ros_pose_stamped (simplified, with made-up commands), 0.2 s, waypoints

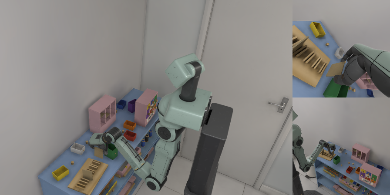R 535 -101 123, 4 -29 -95, 100 3 3, 36, tips 20 18 149, 19 94 150, 8 54 76, -14 51 68. Base. Camera -113 918 1375, 27 -77 -57, -92 -38 8
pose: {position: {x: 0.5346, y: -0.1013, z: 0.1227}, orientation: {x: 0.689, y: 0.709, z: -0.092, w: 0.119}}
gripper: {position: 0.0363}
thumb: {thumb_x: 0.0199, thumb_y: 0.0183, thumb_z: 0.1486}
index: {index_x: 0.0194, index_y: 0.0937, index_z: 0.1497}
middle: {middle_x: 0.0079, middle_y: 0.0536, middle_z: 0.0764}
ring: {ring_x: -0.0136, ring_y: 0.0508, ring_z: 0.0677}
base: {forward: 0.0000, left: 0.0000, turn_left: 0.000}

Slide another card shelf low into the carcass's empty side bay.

pose: {position: {x: 0.5412, y: -0.1205, z: 0.1362}, orientation: {x: 0.721, y: 0.684, z: -0.034, w: 0.101}}
gripper: {position: 0.0213}
thumb: {thumb_x: 0.0206, thumb_y: 0.0328, thumb_z: 0.1467}
index: {index_x: 0.0217, index_y: 0.0789, index_z: 0.1478}
middle: {middle_x: 0.0080, middle_y: 0.0537, middle_z: 0.0763}
ring: {ring_x: -0.0135, ring_y: 0.0509, ring_z: 0.0676}
